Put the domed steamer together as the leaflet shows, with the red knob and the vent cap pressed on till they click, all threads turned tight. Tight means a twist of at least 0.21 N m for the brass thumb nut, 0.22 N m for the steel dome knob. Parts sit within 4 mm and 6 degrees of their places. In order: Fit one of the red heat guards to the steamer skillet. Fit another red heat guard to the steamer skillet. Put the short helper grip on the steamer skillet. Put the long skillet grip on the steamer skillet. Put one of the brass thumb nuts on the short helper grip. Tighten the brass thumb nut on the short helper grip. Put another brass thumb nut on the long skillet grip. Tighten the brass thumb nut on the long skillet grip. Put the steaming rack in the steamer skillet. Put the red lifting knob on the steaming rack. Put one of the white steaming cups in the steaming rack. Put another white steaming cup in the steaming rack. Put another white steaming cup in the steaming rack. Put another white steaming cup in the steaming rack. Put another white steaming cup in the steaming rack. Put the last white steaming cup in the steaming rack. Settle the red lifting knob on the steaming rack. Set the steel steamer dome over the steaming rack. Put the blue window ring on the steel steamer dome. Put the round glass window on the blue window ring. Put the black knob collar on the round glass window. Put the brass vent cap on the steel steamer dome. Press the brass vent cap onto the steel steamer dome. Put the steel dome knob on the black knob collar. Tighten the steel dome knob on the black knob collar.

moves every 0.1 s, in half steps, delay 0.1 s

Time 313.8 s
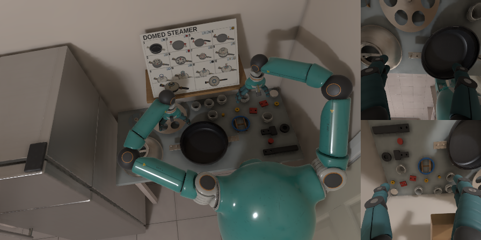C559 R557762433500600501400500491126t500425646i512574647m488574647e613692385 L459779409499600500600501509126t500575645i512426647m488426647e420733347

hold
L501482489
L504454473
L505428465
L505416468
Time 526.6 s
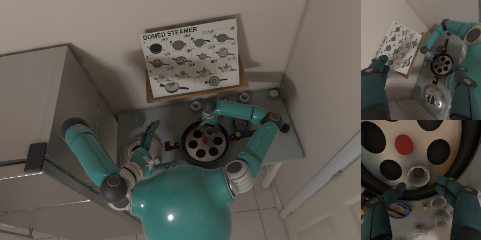C559 R503809427500599512426492567061t500460646i512539647m488539647e574761398 L464689339547544576537568437126t500575645i512426647m488426647e390679350

R519502607549526497500
R517526601552524497500
R511552568531518493500
R505564532505514491500
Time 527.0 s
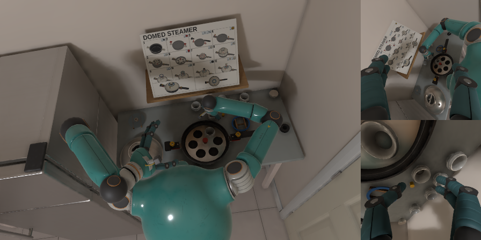C559 R508810449508590542438471573061t500460646i512539647m488539647e573764399 L464689339547545576537568437126t500575645i512426647m488426647e390679351

R500544510495508494500
R498516501
hold
hold
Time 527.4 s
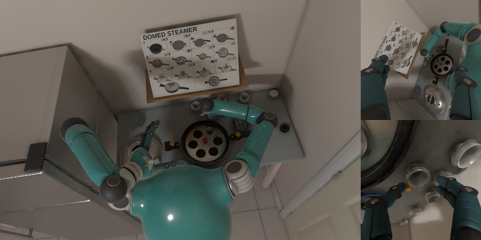C559 R508818451513591540441474577061t500460646i512539647m488539647e570767400 L464689339547545576537568437126t500575645i512426647m488426647e390679350

R498512501489500499500
R498522504476500496500
R499522506465500495500
R501518504461500496500
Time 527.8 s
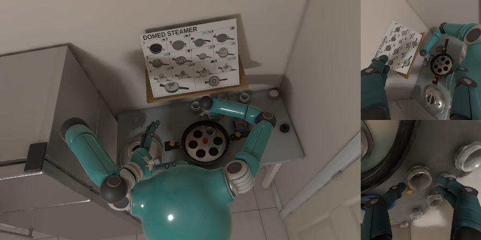C559 R508821451515595529441485579061t500460646i512539647m488539647e565768402 L464689339547545576537568437126t500575645i512426647m488426647e390679350

R498510501473500498500
hold
hold
hold
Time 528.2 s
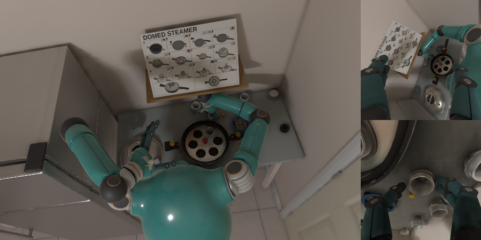C559 R508823451516598514441498580061t500460646i512539647m488539647e562768404 L464689339547545576537568437126t500575645i512426647m488426647e390679350

Rt500504500i500496500m500496500
Rt500505500i500495500m500495500
Rt500505500i500495500m500495500
Rt500505500i500495500m500495500
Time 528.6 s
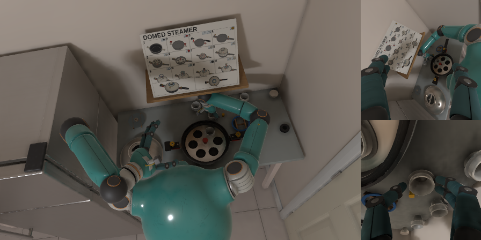C559 R508823452516598514441498580054t500464646i512535647m488535647e562768404 L464689339547545576537568437126t500575645i512426647m488426647e390679350

Rt500505500i500495500m500495500
Rt500506500i500495500m500495500
Rt500501500i500495500m500495500
Ri500495500m500500499
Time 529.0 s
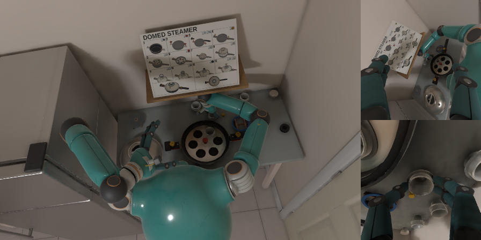C559 R508823451516598514441498580047t500467646i512530647m488532647e562768404 L464689339547545576537568437126t500575645i512426647m488426647e390679350

Ri500495500
Ri500495500m500501500
Rt500505499i500498499m500497500
Rt500509498i500495499m500493500
Rt500513497i500492498m500490499
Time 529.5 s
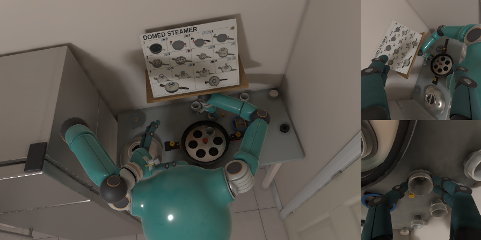C559 R508823451516598514441498580045t500468646i512530647m488531647e562768404 L464689339547545576537568437126t500575645i512426647m488426647e390679351

Ri500491498m500491498
Rt500512497i500490498m500491498
hold
Rm500491498
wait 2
R502490499514500502500
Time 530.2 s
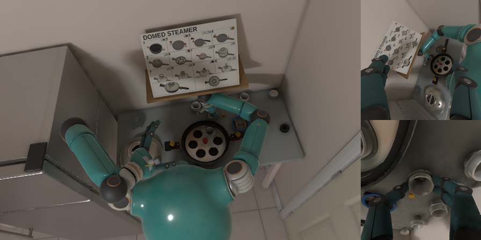C559 R508823451516598514441498580045t500469645i512530647m488531647e562768404 L464689339547545576537568437126t500575645i512426647m488426647e390679350

R500478497531500503500
R500460497544496503500
R501444494545488502500
R492426483527476499500
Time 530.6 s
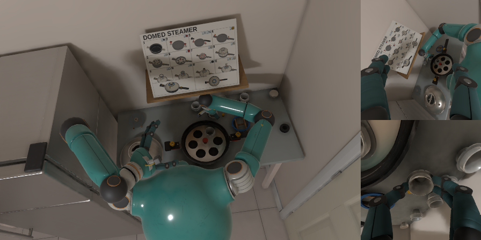C559 R508816451513592538439477576045t500469645i512530647m488531647e570764400 L464689339547545576537568437126t500575645i512426647m488426647e390679350

R479418471504466492500
R462434449483460488500
R447462430467458488500e465460520
R441478419460458488500e456460525
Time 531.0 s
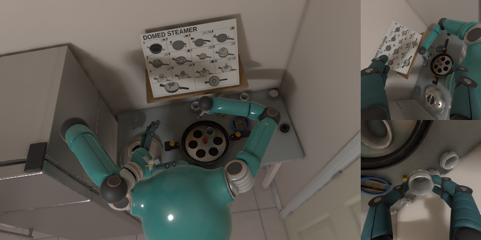C559 R500801440507593537418485555045t500469645i512530647m488531647e568755402 L464689339547545576537568437126t500575645i512426647m488426647e390679350

R441488419460460491500e453476525
R442506418473458496500e459500520
R446520423492458499500
R466542448498464501500
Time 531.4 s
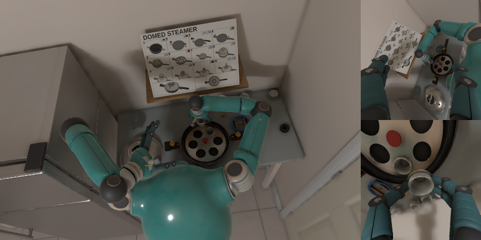C559 R487802423503598521404497528045t500469645i512530647m488531647e560753406 L464689339547545576537568437126t500575645i512426647m488426647e390679350

R486556476498472501500
R496540495498484501500
R500514500
hold
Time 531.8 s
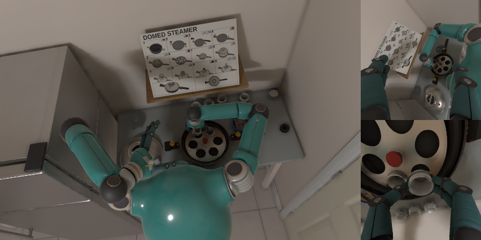C559 R485810420500598521401497514045t500469645i512530647m488531647e560758406 L464689339547545576537568437126t500575645i512426647m488426647e390679350

hold
R500506500501500502500t500510498i500491498
R502514499500500503500t500508498i500492498m500492498
R502522499500500503500t500507499i500493499m500493499
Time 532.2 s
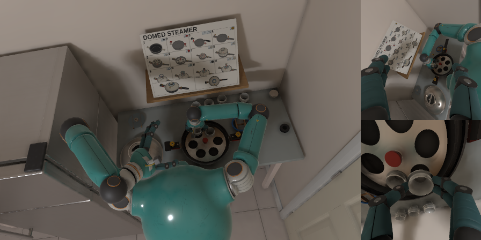C559 R485811419499598521401496514045t500469645i512530647m488531647e561759406 L464689339547545576537568437126t500575645i512426647m488426647e390679350

R500528500t500506499i500494499m500494499
R500532500m500495499
R500532500t500506499
R500524500
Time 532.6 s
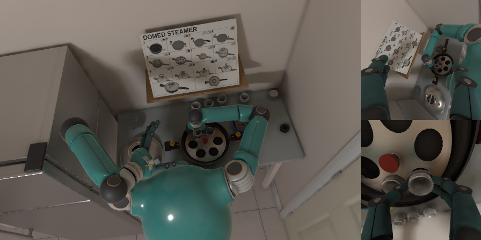C559 R485818419498598521401495514045t500468646i512529647m488531647e561763405 L464689339547545576537568437126t500575645i512426647m488426647e390679350

R500518500i500495499
R500510500t500505499m500496499
hold
hold
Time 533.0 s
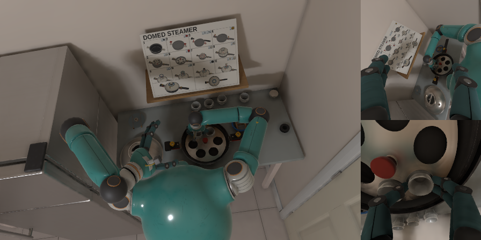C559 R485820419498598521401495514047t500467646i512529647m488532646e561764405 L464689339547545576537568437126t500575645i512426647m488426647e390679350

Rt500504499i500497499m500497499
Rt500501500i500499500m500499500
Rt500499500i500501500m500501500
Rt500498500i500502500m500502500
Rt500497500i500504500m500503500
Rt500496500i500505500m500505500
Rt500495500i500507500m500504500
Rt500495500i500505500
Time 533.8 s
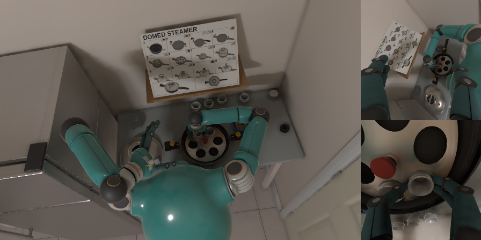C559 R485820419498598521401495514052t500465645i512533647m488535646e561764405 L464689339547545576537568437126t500575645i512426647m488426647e390679350

Rt500495500i500503500m500501500
hold
hold
R500498500
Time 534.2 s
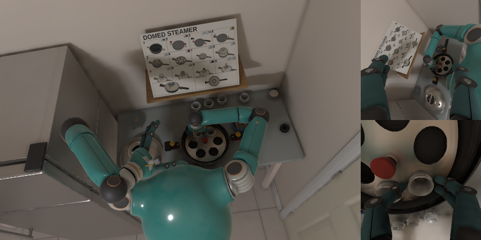C559 R485820419498598521401495514059t500460645i512537647m488537646e561764405 L464689339547545576537568437126t500575645i512426647m488426647e390679350

R500492500t500499500
R500474500
R500462500t500502500
R500472500
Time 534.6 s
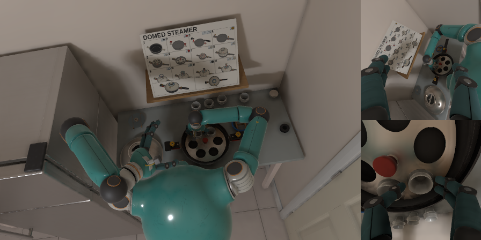C559 R485817419498598521401495514060t500460645i512537647m488537646e561761405 L464689339547545576537568437126t500575645i512426647m488426647e390679350

hold
hold
Rt500501500
R500496500500506500500t500499500i500502500m500502500
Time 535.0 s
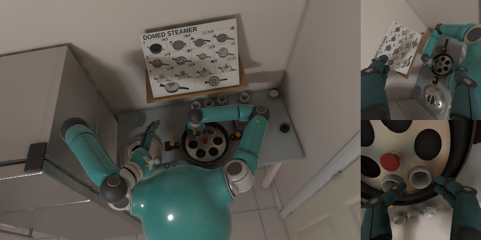C559 R485814419498598521401495515058t500461645i512537647m488537646e561761405 L464689339547545576537568437126t500575645i512426647m488426647e390679351

R501478502500532500500
R505462506499560498500i500502500m500502500
R517460517499576498500t500499500e485470507
R530470527497582500500e498458501
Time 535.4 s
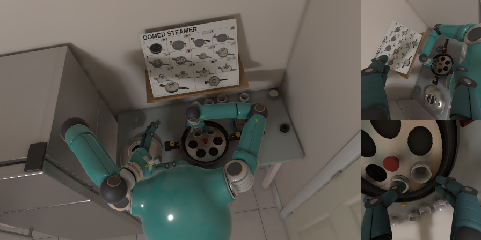C559 R487808421506598519414495551061t500461645i512538646m488538646e558757407 L464689339547545576537568437126t500575645i512426647m488426647e390679350

R539482536498586501500
R543494537501586502500
R544502536511584504500
R544504536521582507500
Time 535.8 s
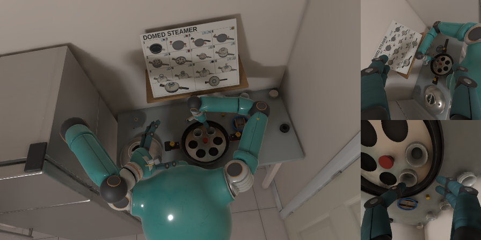C559 R498806430515598515470490595061t500460645i512539646m488538646e561753406 L464689339547545576537568437126t500575645i512426647m488426647e390679350

R543506535527582512500
R543506535528580516500
R543506535528580522500
R543506535527578524500
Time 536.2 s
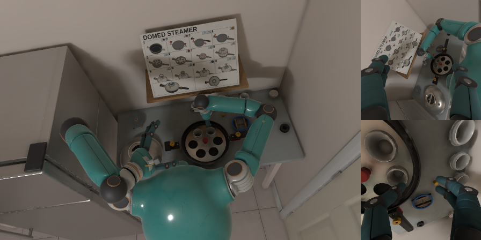C559 R506807437514596525524472593061t500460645i512539646m488538646e569755401 L464689339547545576537568437126t500575645i512426647m488426647e390679350

R543506535525578528500
R543506535525576534500
R543506535523574538500
R546506535521574539500e547522460
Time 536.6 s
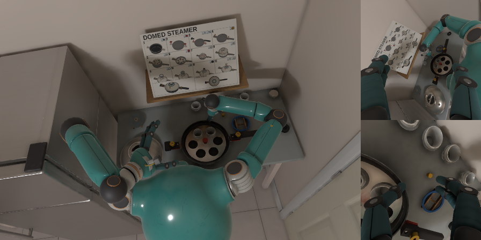C559 R515808445507593536577472558061t500460645i512539646m488538646e580757394 L464689339547545576537568437126t500575645i512426647m488426647e390679350

R546506535518572542500
R546508535516570546500
R544508536516570549500
R544506536513568551500
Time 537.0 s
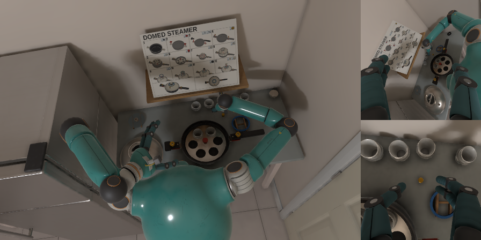C559 R525809453498589546600499507061t500460645i512539646m488538646e589761384 L464689339547545576537568437126t500575645i512426647m488426647e390679350

R547506537508566552500
R547506537507568553500
R546506538503568554500
R546506538497568554500
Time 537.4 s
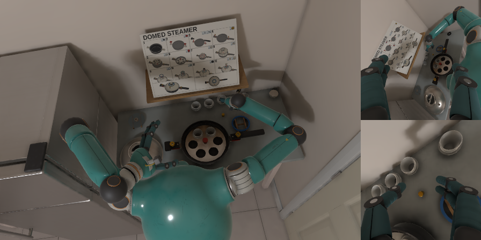C559 R535810461487583554583539459061t500460645i512539646m488538646e595764376 L464689339547545576537568437126t500575645i512426647m488426647e390679350

R548506538495568555500
R546508538494568553500
R546506538488566548500
R543504537478566546500
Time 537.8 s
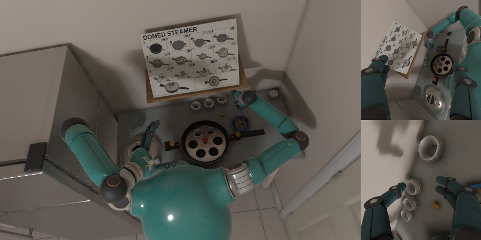C559 R547811470482581556524559423061t500460645i512539646m488538646e597768373 L464689339547545576537568437126t500575645i512426647m488426647e390679350

R540504537468566541500
R539506536463566534500
R536508535461568528500
R533512532461566521500
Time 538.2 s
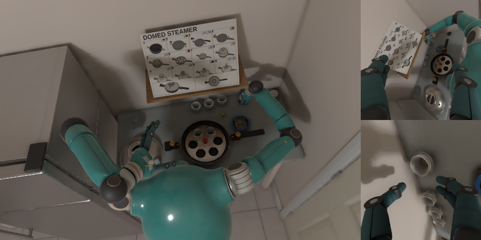C559 R556813478485590541468534412061t500460645i512539646m488538646e590770382 L464689339547545576537568437126t500575645i512426647m488426647e390678350

R523512525458552511500
R513514516454536503500
R506514511456528499500e417470572
R503516507461528496500
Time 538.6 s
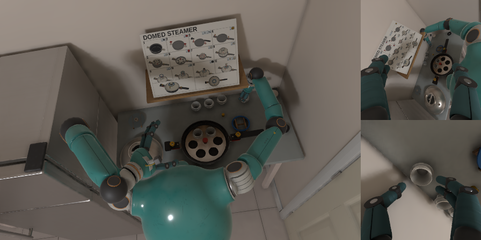C559 R558817481489599512442504418061t500460645i512539646m488538646e574767397 L464689339547545576537568437126t500575645i512426647m488426647e390678350

R503510503475520494500
R502504499490508498500
hold
hold
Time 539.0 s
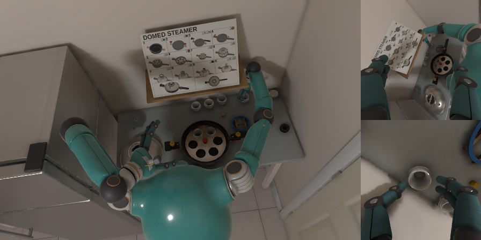C559 R559818480491599505437498422061t500460645i512539646m488538646e566764403 L464689339547545576537568437126t500575645i512426647m488426647e390679350

R503514503
R502526506
R501528504
R501520502
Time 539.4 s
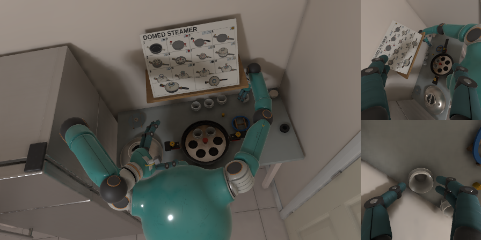C559 R559822481491599505438498422061t500460645i512539646m488538646e564766403 L464689339547545576537568437126t500575645i512426647m488426647e390679350

R502512499
hold
hold
hold
Rt500505500i500495500m500495500
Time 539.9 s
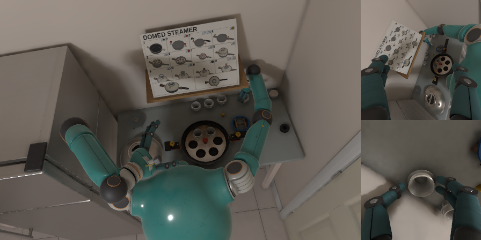C559 R559823481491599505438499422061t500460645i512539646m488538646e564767403 L464689339547545576537568437126t500575645i512426647m488426647e390679350

hold
Rt500505500i500495500m500495500
Rt500505500i500495500m500495500
Rt500505500i500495500m500495500
Rt500505500i500495500m500495500
Rt500502500i500495500m500495500
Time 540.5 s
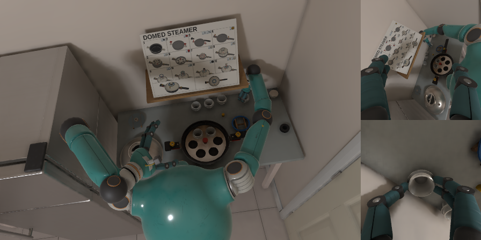C559 R559823481491599505438499422046t500467646i512531647m488531647e564767403 L464689339547545576537568437126t500575645i512426647m488426647e390679350

Rt500499500i500499500m500501500
Rt500505499i500497499m500497499
Rt500510498i500495499m500495499
Rt500513497i500492498m500491498
hold
Ri500490498m500491498
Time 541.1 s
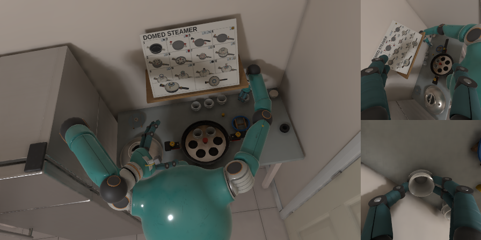C559 R559823481491599505438499422044t500469645i512531647m488530646e564766403 L464689339547545576537568437126t500575645i512426647m488426647e390679350

hold
hold
R501490502514500502500
R502478499528500503500
R501464492537498504500
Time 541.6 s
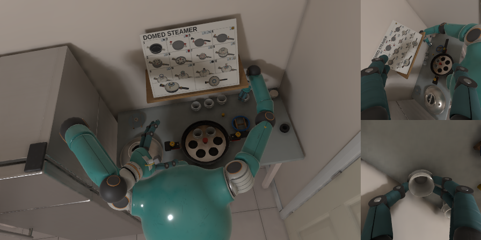C559 R559820481490598519438509422044t500469645i512531647m488530646e573768398 L464689339547545576537568437126t500575645i512426647m488426647e390679350

R495450484542492505500
R488444479545486502500
R476454463548482500500
R464468449549480497500
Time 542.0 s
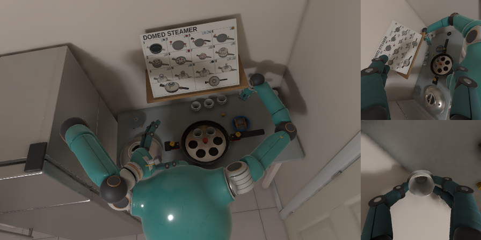C559 R555810475487585551446536424044t500469645i512531647m488530646e592767380 L464689339547545576537568437126t500575645i512426647m488426647e390679350

R449478433533476494500
R434482417511472488500
R427486412489470483500
R427488412472468481500
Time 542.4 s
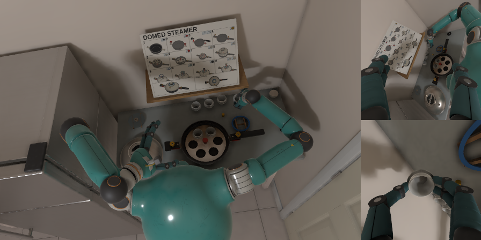C559 R543806460484583554463546419044t500469645i512531647m488530646e599762370 L464689339547545576537568437126t500575645i512426647m488426647e390679350

R426488411464468480500
R429488411462468482500
R427488409460466486500
R426488411457464488500
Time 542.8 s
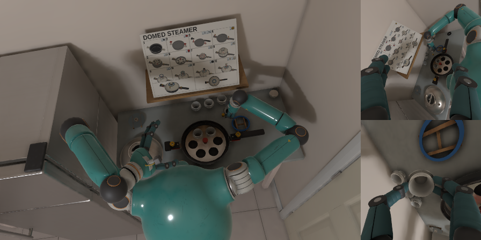C559 R528804440486595527489525404044t500469645i512531647m488530646e594761379 L464689339547545576537568437126t500575645i512426647m488426647e390679350

R426488411457462488500
R426486411460464491500
R427488409472464494500
R427488409488464497500
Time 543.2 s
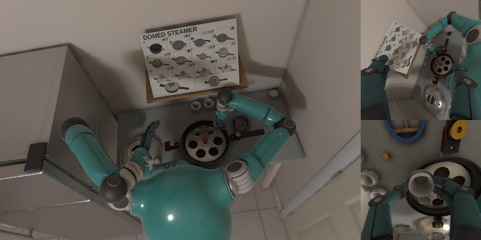C559 R512802420490599498517499401044t500469645i512531647m488530646e583763390 L464689339547545576537568437126t500575645i512426647m488426647e390679350

R428488407494464499500e462486533
R431488407497466500500e456482535
R430496410498466501500e444500539
R433512413498466501500e434518543
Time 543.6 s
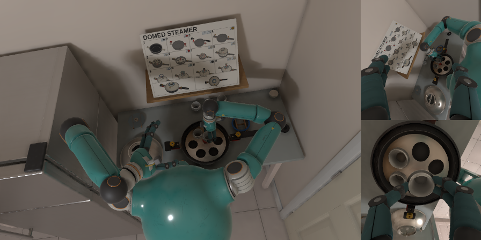C559 R494801397492599493545497411044t500469645i512531647m488530646e573761398 L464689339547545576537568437126t500575645i512426647m488426647e390678350

R449532433498468501500e443528531
R472554466498474501500e471538508
R490550488498482501500
R499524496
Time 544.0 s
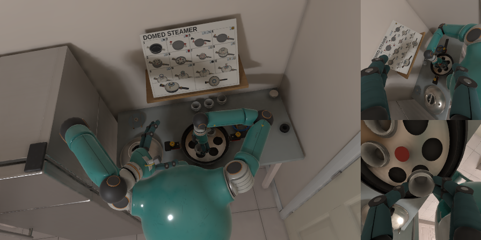C559 R489810390493599491559497420044t500469645i512531647m488530646e565768402 L464689339547545576537568437126t500575645i512426647m488426647e390678350

hold
hold
hold
R500508503502500499500t500509498i500492498m500493499
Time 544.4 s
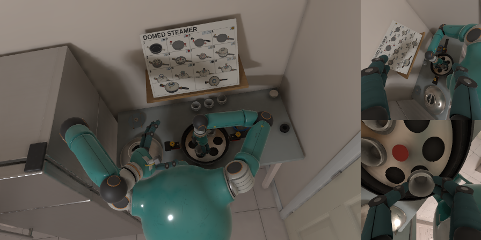C559 R489810390493599491559497420044t500469645i512531647m488530646e565769402 L464689339547545576537568437126t500575645i512426647m488426647e390678350

R500516503503500497500t500508499i500493499m500494500
R500524500503500497500t500507499i500494499m500495500
R500528500t500506499
R500530500m500495499
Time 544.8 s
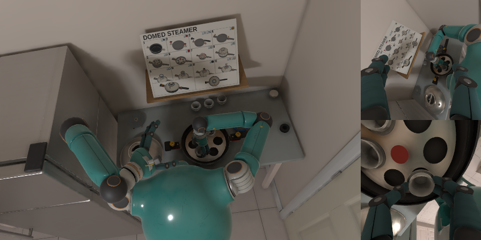C559 R489815390495600493559497420045t500469646i512531647m488531647e565771402 L464689339547545576537568437126t500575645i512426647m488426647e390679350

R500530500t500505499i500495499
R500526500m500496499
R500518500
R500510500
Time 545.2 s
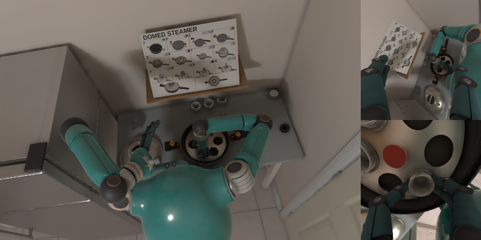C559 R489820391495600493559497420045t500469646i512531647m488531647e565774401 L464689339547545576537568437126t500575645i512426647m488426647e390678350

hold
Rt500504499
hold
Rt500503499i500497499m500497499
Rt500501500i500499500m500499500
Rt500499500i500501500m500501500
Rt500498500i500503500m500502500
Rt500496500i500504500m500504500
Rt500495500i500505500m500505500
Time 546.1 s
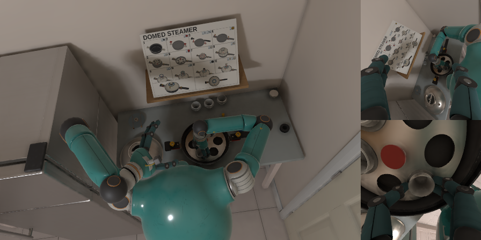C559 R489821390495600493559498420050t500466645i512534647m488533647e565775400 L464689339547545576537568437126t500575645i512426647m488426647e390679350

Rt500492500i500506500m500506500
Rt500492500m500505500
Rt500493500
Rt500498500
